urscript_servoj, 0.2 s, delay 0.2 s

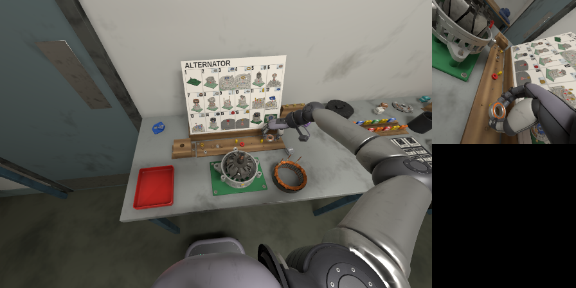R joints 88 65 76 75 -51 -56 -69, 532 -294 64, 1 0 -100, 46 89 1, 29, tips 13 18 105, 20 59 106, 6 60 105, -9 35 48. Torso joints 815. Base. Head -6 54. Camera 124 -10 617, 58 -6 -81, -10 -100 0
servoj([1.5348, 1.1407, 1.3346, 1.3094, -0.8947, -0.9705, -1.1987])
rq_move(163)
set_thumb([0.013, 0.018, 0.105])
set_index([0.020, 0.059, 0.106])
set_middle([0.006, 0.060, 0.105])
set_ring([-0.009, 0.035, 0.048])
set_torso([0.815])
set_base([0.000, 0.000, 0.0000])
set_head([-0.0976, 0.9489])

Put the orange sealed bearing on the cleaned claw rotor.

servoj([1.7278, 1.2953, 1.3920, 1.7311, -1.0555, -1.0708, -0.8755])
rq_move(209)
set_thumb([0.014, 0.029, 0.103])
set_index([0.019, 0.053, 0.104])
set_middle([0.005, 0.054, 0.103])
set_ring([-0.009, 0.036, 0.047])
set_base([0.000, 0.000, 0.0001])
